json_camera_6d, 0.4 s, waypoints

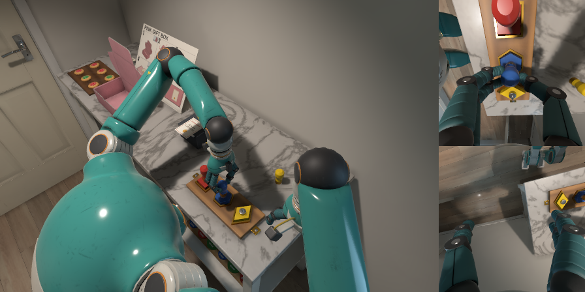R 158 200 575, 5 69 72, -52 -60 61, 126, tips 0 -75 146, 12 74 147, -12 74 147. L 12 120 910, 5 69 72, 80 -46 38, 21, tips 0 18 145, 12 -20 146, -12 -20 146. Base. Camera 1702, -6 -69 -72
{"right": {"position": [0.158, 0.200, 0.575], "rotation": [-0.853, 0.407, -0.326, -0.519, -0.597, 0.612], "gripper": 0.126, "thumb": [0.000, -0.075, 0.146], "index": [0.012, 0.074, 0.147], "middle": [-0.012, 0.074, 0.147]}, "left": {"position": [0.012, 0.120, 0.910], "rotation": [-0.593, -0.560, 0.579, 0.803, -0.456, 0.383], "gripper": 0.021, "thumb": [0.000, 0.018, 0.145], "index": [0.012, -0.020, 0.146], "middle": [-0.012, -0.020, 0.146]}, "base": [0.000, 0.000, 0.000]}

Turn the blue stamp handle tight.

{"right": {"position": [0.158, 0.200, 0.575], "rotation": [-0.853, 0.407, -0.326, -0.519, -0.597, 0.612], "gripper": 0.126, "thumb": [0.000, -0.075, 0.146], "index": [0.012, 0.074, 0.147], "middle": [-0.012, 0.074, 0.147]}, "left": {"position": [0.012, 0.123, 0.911], "rotation": [-0.133, -0.706, 0.696, 0.990, -0.129, 0.059], "gripper": 0.006, "thumb": [0.000, -0.012, 0.128], "index": [0.012, 0.007, 0.135], "middle": [-0.012, 0.006, 0.135]}, "base": [0.000, 0.000, 0.000]}
